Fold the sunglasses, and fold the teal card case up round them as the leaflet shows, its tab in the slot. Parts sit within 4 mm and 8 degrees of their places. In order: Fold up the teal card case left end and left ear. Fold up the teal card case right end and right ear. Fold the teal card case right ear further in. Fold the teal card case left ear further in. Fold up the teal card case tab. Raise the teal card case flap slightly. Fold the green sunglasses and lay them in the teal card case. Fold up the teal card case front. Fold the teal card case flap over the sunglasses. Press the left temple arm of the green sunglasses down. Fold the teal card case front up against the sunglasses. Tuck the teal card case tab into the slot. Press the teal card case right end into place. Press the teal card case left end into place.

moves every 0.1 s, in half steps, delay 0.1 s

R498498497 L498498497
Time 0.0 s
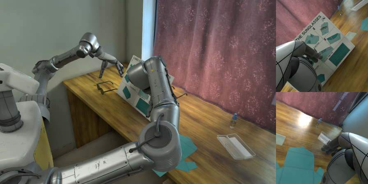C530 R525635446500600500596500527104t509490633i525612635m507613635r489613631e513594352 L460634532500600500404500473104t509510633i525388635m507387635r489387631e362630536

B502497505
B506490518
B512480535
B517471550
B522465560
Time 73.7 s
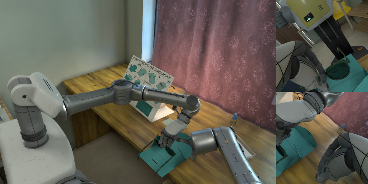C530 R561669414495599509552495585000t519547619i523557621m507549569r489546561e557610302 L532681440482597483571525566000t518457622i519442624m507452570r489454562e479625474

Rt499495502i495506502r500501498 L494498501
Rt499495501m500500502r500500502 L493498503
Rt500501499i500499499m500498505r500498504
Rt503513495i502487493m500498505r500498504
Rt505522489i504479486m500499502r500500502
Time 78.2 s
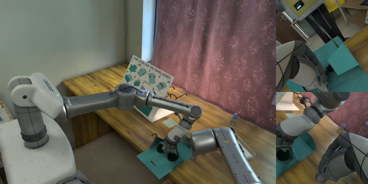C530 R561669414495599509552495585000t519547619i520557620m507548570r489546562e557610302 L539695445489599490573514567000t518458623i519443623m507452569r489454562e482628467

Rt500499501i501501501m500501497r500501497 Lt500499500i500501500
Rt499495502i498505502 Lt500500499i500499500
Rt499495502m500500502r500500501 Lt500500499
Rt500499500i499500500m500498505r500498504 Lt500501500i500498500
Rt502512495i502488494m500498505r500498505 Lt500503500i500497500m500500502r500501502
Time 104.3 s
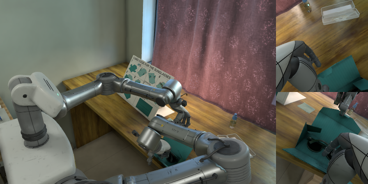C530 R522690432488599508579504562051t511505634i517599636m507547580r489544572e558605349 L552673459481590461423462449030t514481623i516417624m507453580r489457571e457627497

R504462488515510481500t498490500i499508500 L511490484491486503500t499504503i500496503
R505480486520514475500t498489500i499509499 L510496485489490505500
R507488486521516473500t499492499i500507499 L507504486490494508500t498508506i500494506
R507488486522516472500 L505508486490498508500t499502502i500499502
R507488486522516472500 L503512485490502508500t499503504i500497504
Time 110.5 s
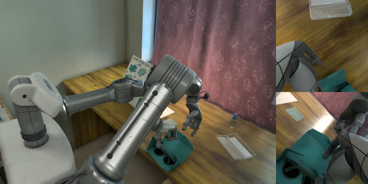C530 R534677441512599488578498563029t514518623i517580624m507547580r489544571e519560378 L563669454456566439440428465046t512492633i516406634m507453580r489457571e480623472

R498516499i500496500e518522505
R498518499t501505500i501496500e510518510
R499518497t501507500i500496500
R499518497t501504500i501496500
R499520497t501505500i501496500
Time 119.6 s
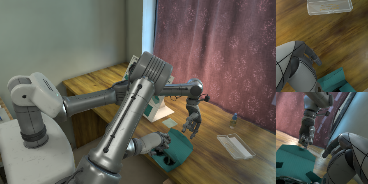C530 R525666424549580534578442524042t512511631i516591632m507547580r489544571e506562392 L562672453453562437444424467046t512492633i516406634m507453580r489457571e482624469

R494502484515506489500t500498502i500504503e501546534 L491514492497500508500
R496508488511506491500i500501502e516546526 L492514490495500507500
R500516493t499495501i500504501 L491514489495500507500
R506522499t500498501i500500501 L490514490497500508500
R507524500t499496500i500504500 L491512489497500508500
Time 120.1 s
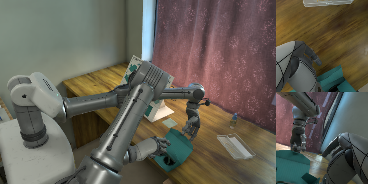C530 R524667421558571541573433512048t512507634i516595635m507547580r489544571e506573400 L560676451449556434449419471046t512492633i516406634m507453580r489457571e484626464

R507526500t500501500i500500501 L491512489495500507500
R509526501t499497500i500503500 L490508490
R508526503t499493500i500505500
R502516504t498488500i500509500
Rt498486498i500510499
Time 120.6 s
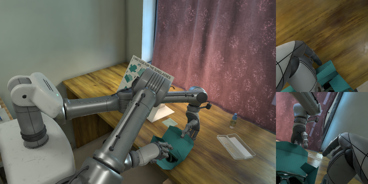C530 R527674421558571541573433512055t511502634i516600636m507547580r489544571e508580403 L560678449447552433453416473046t512492633i516406634m507453580r489457571e487627456

R499498497i501508498
Rt499496499
Rt500500501
Ri500501500
hold
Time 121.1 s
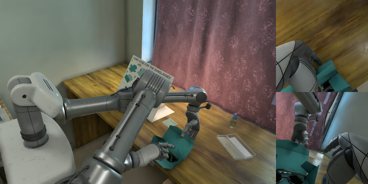C530 R527675422558571540573433512074t509489633i517612634m507547580r489544571e509581404 L560678449447552433453416473046t512492633i516406634m507453580r489457571e487627457

hold
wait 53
R505504503502496501500 L493492507500496500500
R509508508502490501500 L491488516500492500500
R512510511500488500500 L492486522500490500500
R511508512501490498500 L489486519500490500500
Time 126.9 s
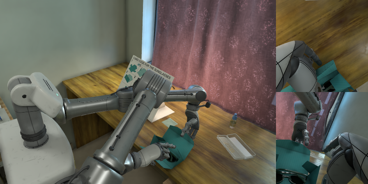C530 R528676423556571543573433514073t509490633i517612634m507547580r489544571e509581404 L560677451449552431454416471046t512492633i516406634m507453580r489457571e486626459

R514496512 L485480504
R515484513 L480480491501498498500e473500557
R515478513 L475480483505500493500
R515480513 L470486480507500490500
R517480514 L469490478509500487500
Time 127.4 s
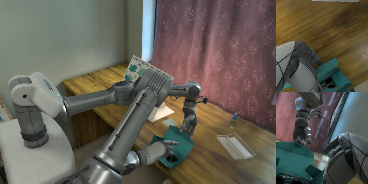C530 R533675426555570546572433517074t509490633i517612634m507547580r489544571e510578401 L557673452453554430454418468046t512492633i516406634m507453580r489457571e479626474

R519484515 L472492478510500485500
R520486514 L471494475510500485500
R521488515 L469496474510500485500
R519494515 L472500478510500485500
R519498515 L475502480509500484500
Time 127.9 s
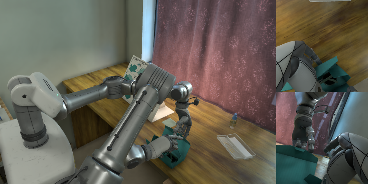C530 R538671431555570545572433517074t509490633i517612634m507547580r489544571e511573397 L549672446461566436443428460046t512492633i516406634m507453580r489457571e467628489

R520502514 L475504480507500486500
R520502514 L475504480508500488500
R516504511 L479506481505500493500i500501500e488502511
R513506509 L483506483e494502505
R512508508t500501500 L485506487e495506504
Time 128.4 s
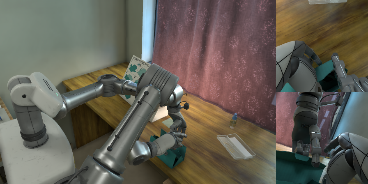C530 R543672435555570545572433517074t509490633i517612634m507547580r489544571e513573396 L543674442470575442435439455046t512492633i516406634m507453580r489457571e459629496

R510510510 L486508488t500499498e495506504
R508508506t500501500 L488506489t501495495e500508500
R505506503t501503500 L491504492t502492492e500506500
R503508502 L496506492t502491491
R502508501 L497508493t500495499i500505500
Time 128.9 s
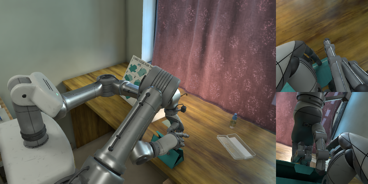C530 R546674437555570545572433517072t509491633i517612634m507547580r489544571e514575397 L540676439470575441435439455040t513486628i516407634m507453580r489457571e458630497

R501506498t500503501 L496508495t499499505i501508500m500500498r500500498
R499506497 L496508495t499499504i501508498m500500497r500500497
R499508497 L501506496499500502500t499498501i500507498
R499510497 L502506497498500503500t500496499i500506498m500500498r500500498
R499512497t500498500 L502508497497500505500t500495499i501506499m500500498
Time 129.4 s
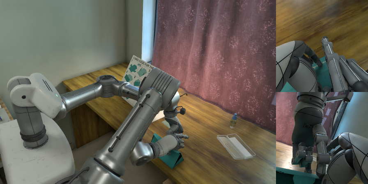C530 R546676437554571545573433517068t510496633i517612634m507547580r489544571e515576397 L540678438469575441435438455034t514483629i517413633m507453578r489456569e458631497

R501512498 L501508498t500493498i501506499r500499498
R500508500501500498500 L501508496497500505500t501491498i501507500m500500498
R502506501 L501510496t501489497
L501510496500500500500t501488497i501508500r500500499
L499512494503500495500t501486496i501509499m500500499
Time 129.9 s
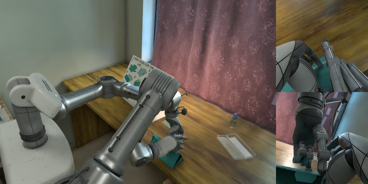C530 R545677437554571545573434518067t510496634i517612634m507547580r489544571e515578397 L540679438467573440437436456036t513486630i516415632m507453575r489455566e459632496

L497512493505500493500t501485496i501509499
L497512493505502493500t501483496i501510499r500500499
L497514493506502492500t501483495i501510499m500500499
R503504499 L497516493507500490500t501482495i501511499
R496502495 L495516494507500490500t501481495i501511499r500499499
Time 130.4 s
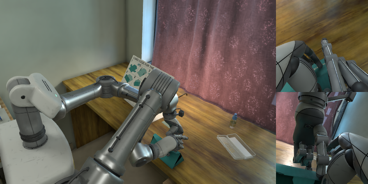C530 R545677437554571545573434518067t510496634i517612634m507547580r489544571e515578397 L540680438474579445432445452034t513486630i517419631m507453574r489456565e457632497

R492498490 L496518492506500492500t501481495m500499499
R489494488 L497518493503500495500t501480494i501511499
R487488484 L497516493501500498500t502478494m500500499r500500499
R493482475 L496518492500502500500t502477493i501509500m500500499
R501476467t500497500 L496518492500502500500t502476493i501510500
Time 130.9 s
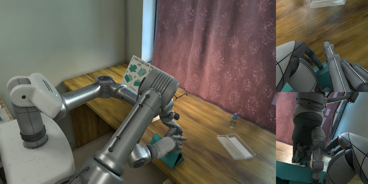C530 R543676435554571545572433517069t509494634i517612634m507547580r489544571e514577398 L541682439483585451427456448031t513484630i518423629m507452572r489455564e455633499

R505474462t499496499 L497520493t502477493i501511499m500500499r500500499
R506474460 L497522493t502476493i501512500m500500499
R506474460e503474482 L497522493497502505500t502475492i501512499m500500499
R506472460t500499500e500474483 L496522492t502473492m500500499r500499499
R505474462 Lt501479494i500504502m500499498r500499498
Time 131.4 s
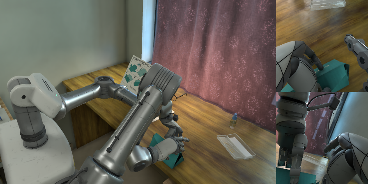C530 R544669425554570546572433517073t509490633i517612634m507547580r489544571e515570393 L542682440486587453425459447029t513485630i518427628m507452571r489455563e454634499

R503476463 Lt500488497i499496504m500499498
R501484477 L496512495497500505500t499498499i499492503
Lt498503501i499492502m500500501r500500501
Lt498503501m500501503r500501503
L498502499t500499499i500496499m500501505r500502504
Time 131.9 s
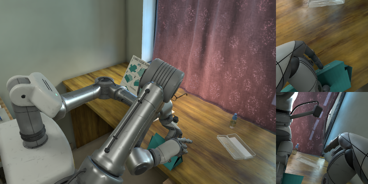C530 R544665418554570546572433517074t509490633i517612634m507547580r489544571e515566389 L541685438484586452426457449029t514481628i517420632m507451569r489454561e454635499

Lt500495498i500499498m500501505r500501504
Lt500495499i500501499r500501503
hold
Lt500499500i499500500
Lm500500501r500500501
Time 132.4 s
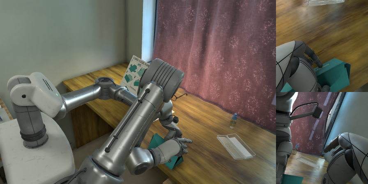C530 R544665418554570546572433517074t509490633i517612634m507547580r489544571e515566389 L541685438483586451426456449030t514481627i517417631m507453575r489456566e454635499

Lt499499499
Lt500498499
Lt500498500i501500500
Lt500498500
hold
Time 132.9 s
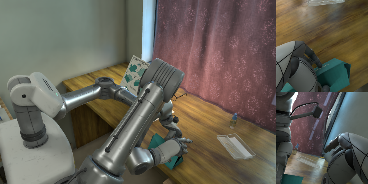C530 R544665418554570546572433517074t509490633i517612634m507547580r489544571e515566389 L541685438483586451426456449031t514481627i517416631m507453576r489456567e454635499

Lt500498499
Lt500498499
Lt500498499
Lt500498500
Lt500499500
Li500501499
Lt500498500
hold
Lt500498499
Lt500498499
Lt500498499
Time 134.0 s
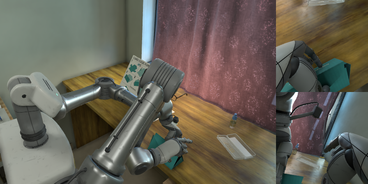C530 R544665418554570546572433517074t509490633i517612634m507547580r489544571e515566389 L541685438483586451426456449030t514481626i517417630m507453576r489456567e454635499

Lt500498500
Lt500498500
L498502496i500501499
L496504495t500498499
L496504495t500498499i500502499
L497504493t500497499
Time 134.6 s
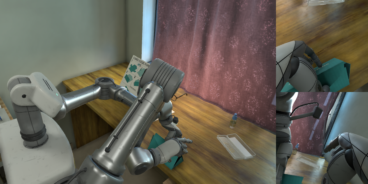C530 R544665418554570546572433517074t509490633i517612634m507547580r489544571e515566389 L541685438484586451426457448031t514481626i517416629m507453576r489456567e454635499

L497506493501500498500t500497500
L496508495502500497500t500497500
L495508497502500497500t500497499i500501500
Lt500496499
L498508496501500498500t500497499
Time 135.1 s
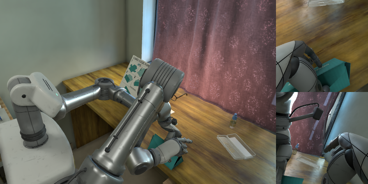C530 R544665418554570546572433517074t509490633i517612634m507547580r489544571e515566389 L541686438486587453425460448031t514481625i517417628m507453576r489456567e454636499

L498508496t500497500
L498508496501500498500t500497500
L498508499t500497500
L498508499499500502500t500497499i500502500
L501508498t500496499
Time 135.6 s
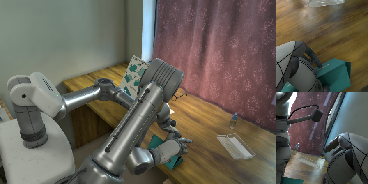C530 R544665418554570546572433517074t509490633i517612634m507547580r489544571e515566389 L541688438488588454424462447031t514481625i517417628m507453576r489456567e453637499

L501510498498500503500t500496499
L500512500t500495499
L500510500498500503500t500494499i500501500
hold
hold
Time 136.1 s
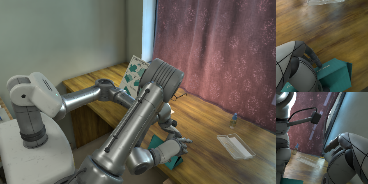C530 R544665418554570546572433517074t509490633i517612634m507547580r489544571e515566389 L541689438486587453425460447033t514484625i517417628m507453576r489456567e454638499

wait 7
L497500498
L497490498t501495499
L498476499t500499500i500501500
L498460499t500502500i500502499
L490444500501502498500t499503501i500500499m500500501r500500501
R499498497499498502500 L481436504506502495500i500498499m500500503r500500502
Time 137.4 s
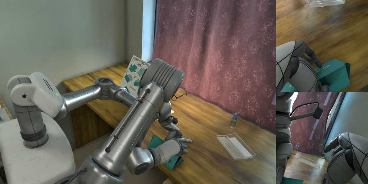C530 R545665419554570546572433517074t509490633i517612634m507547580r489544571e515566389 L541684438486587452425459448030t514482624i517418628m507453576r489456567e454635499

R500502493493492510500 L464450509512502486500m500500503r500501503
R502508487487486518500 L448468515519502479500i499498499m500500503
R504510483485482521500 L438480520523502474500i499498500r500500502e442492535
R503510482483482525500e530462421 L436484519523502474500e440494534
R503510482485482526500e542466400 L436488522523502474500
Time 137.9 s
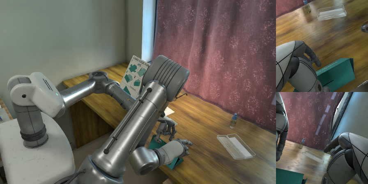C530 R545667417542579544577443529074t509490633i517612634m507547580r489544571e517560381 L531673442499594465420478444034t514484625i516415626m507453580r489457571e444629506

R504512481485480526500e544474394 L437492527522502479500
R504512483483480525500e540478396 L435498545515502486500
R503512485482480526500e534484402 L432510560
R503512485482480526500e528490410 L443526558
R505510486483480525500e521494424 L459540545
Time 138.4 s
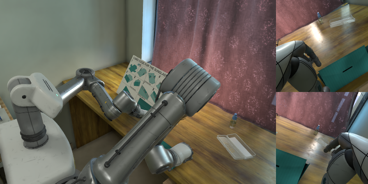C530 R545671412514592536581468550074t509490633i517612634m507547580r489544571e527553355 L514672454515597479417501444034t514484625i516414627m507453580r489456571e423630515

R505512486485480526500e514498441 L481558524
R504514488485480526500e509500462 L497564505
R500520490486482524500e510506482 L502544497
R496526495487486518500e517516500 L501516496
R488538506493492510500e536536508
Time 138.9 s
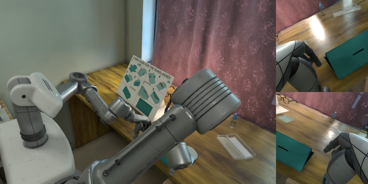C530 R544676409487597522574495567074t509490633i517612634m507547580r489544571e531552341 L510686460514597479417500444034t514484625i516414627m507453580r489456571e414638516

R483546515e548554509
R488534511e534542507
Re513518502
R497498498
hold
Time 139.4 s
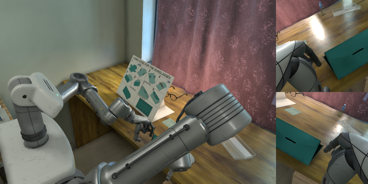C530 R542684411482597518572500569074t509490633i517612634m507547580r489544571e538561342 L510686460514597479417500444034t514484625i516414627m507453580r489456571e415639516

hold
hold
hold
L501500498
hold
hold
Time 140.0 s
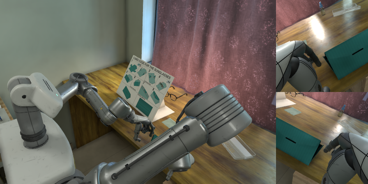C530 R542684411482597519572500569074t509490633i517612634m507547580r489544571e538561341 L510686460514597479417500444034t514484625i516414627m507453580r489456571e415639516

hold
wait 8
R493502507 L507500490
R487506515499498502500e509512516 L513504482
R487504515e510514510 L513504482500498500500
R490500510 L510500485
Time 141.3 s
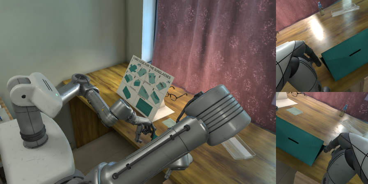C530 R540685413482597518571501570074t509490633i517612634m507547580r489544571e539562343 L512687457514597478417500444034t514484625i516414627m507453580r489456571e417640515

R491498506 L508498488
R491498506e507510500 L505498489
Re508510498
R498498499 L498498499
R509494487e506504480 L489494512
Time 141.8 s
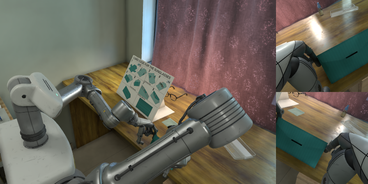C530 R539685415482597518572501570074t509490633i516612634m507547580r489544571e540563343 L513687455514597479418500443034t514484625i516414627m507453580r489456571e421641514

R516492477e510506461 L481492521
R514492480 L484492516
hold
hold
L498500499
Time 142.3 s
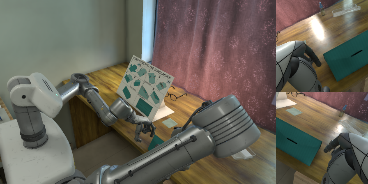C530 R541684411481597518571501570074t509490633i517612634m507547580r489544571e541564337 L511686459515597479418500443034t514484625i516414627m507453580r489456571e416639516

hold
hold
hold
L497498498
hold
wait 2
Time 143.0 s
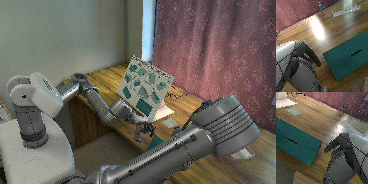C530 R541684411481597518571501570074t509490633i517612634m507547580r489544571e541564337 L510686458514597479418500443034t514484625i516414627m507453580r489456571e416639516

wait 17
R500460493496500492500e475466497 L494456498508500503500t499502501i500499501
R501422488489500488500e444430490 L488414499514502507500t499502502i500498502
R500404483487500486500e419412495 L477396501516502511500t499505505i500495505
R504412481489500488500e429430480 L473406503515500510500t499503504i500499501
R505432482492500490500e462464459 L477428506512500508500t499503503i500497503
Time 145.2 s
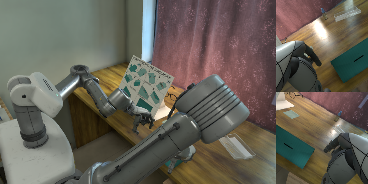C530 R542667408491599510572499570074t509490633i517612634m507547580r489544571e528549332 L506667460509599489417501444041t513488630i516410631m507453580r489456571e419622516

R507454483493500495500e489490453 L479450505508500506500t499504504i500495505e496466499
R507464483494500498500e497500454 L484462501507502505500t499506503i501492505e513548499
R505466482495500497500e499502456 L484462501505500503500t499506502i501494502e537634489
R503470485e500502461 L481468506t499505500e546650479
R501482491498500499500e503502482 L485484507502498504500e530590482
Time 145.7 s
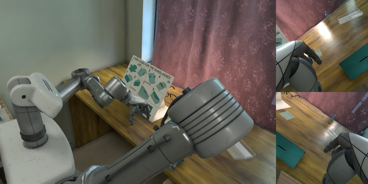C530 R544657404495600506572500570074t509490633i517612634m507547580r489544571e525547321 L502657461505600493417501444052t511495634i517402635m507453580r489456571e422631515

Re504502498
L498498499502500501500
hold
hold
hold
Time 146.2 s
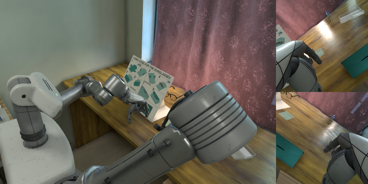C530 R545656403495600505572500570074t509490633i517612634m507547580r489544571e525547319 L501655462504600494417500444054t511497633i517401635m507453580r489456571e425642513

hold
hold
hold
hold
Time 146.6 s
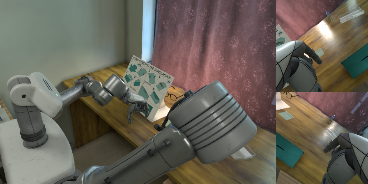C530 R545656403495600505572500570074t509490633i517612634m507547580r489544571e525547319 L501655462504600494417500444054t511497633i517401635m507453580r489456571e425641513

hold
hold
hold
hold
hold
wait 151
done
